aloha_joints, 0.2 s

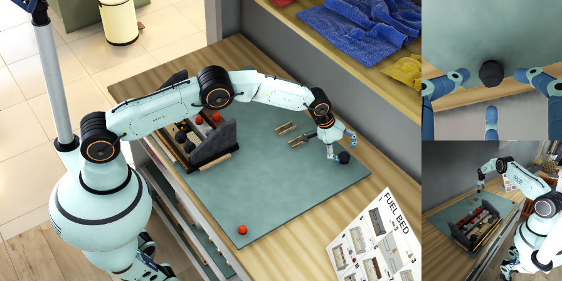R joints 21 62 51 -2 39 -51, 716 -287 75, 36 -19 -91, 81 55 21, 65, tips 0 -40 147, 35 20 147, -35 20 146. Torso joints 309. Base. Camera -273 -1142 1436, 34 61 -72, 85 -53 -5
[0.360, 1.075, 0.892, -0.030, 0.674, -0.895, 0.46, 0.000, -0.040, 0.147, 0.035, 0.020, 0.147, -0.035, 0.020, 0.146, 0.309, 0.000, 0.000, 0.000]

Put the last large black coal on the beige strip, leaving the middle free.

[0.361, 1.123, 0.835, -0.028, 0.683, -0.897, 0.39, 0.000, -0.035, 0.147, 0.031, 0.018, 0.147, -0.031, 0.018, 0.146, 0.309, 0.000, 0.000, 0.000]
